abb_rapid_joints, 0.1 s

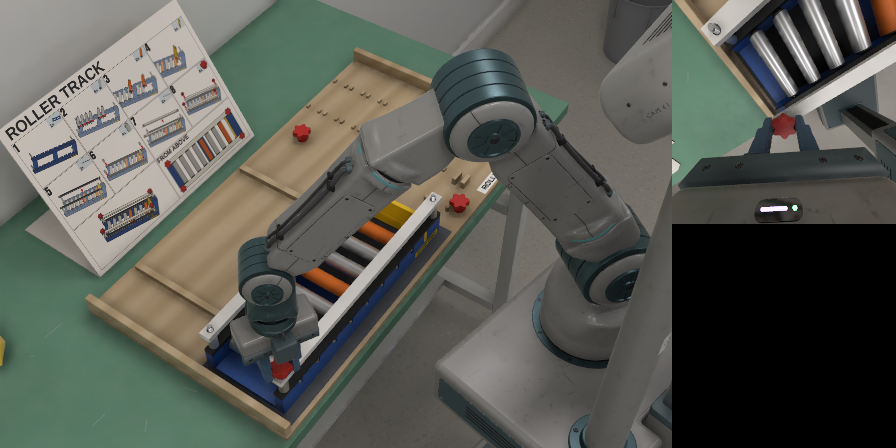R joints -63 27 -8 113 6 40 70, 311 386 941, 0 0 -100, -30 -95 0, 31. Torso joints 538. Base. Camera -303 790 2088, 50 -42 -76, -68 -73 -4
MoveAbsJ [-63.2,27.4,-7.7,113.0,5.5,39.8,69.5], vmax, fine, tool0;
g_MoveTo 31.4;
Set_torso [538.2];
Set_base [0.0,0.0,0.0];

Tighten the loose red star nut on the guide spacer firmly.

MoveAbsJ [-69.1,28.0,-14.9,113.0,10.7,40.3,94.5], vmax, fine, tool0;
g_MoveTo 1.4;
Set_base [0.0,0.1,0.0];
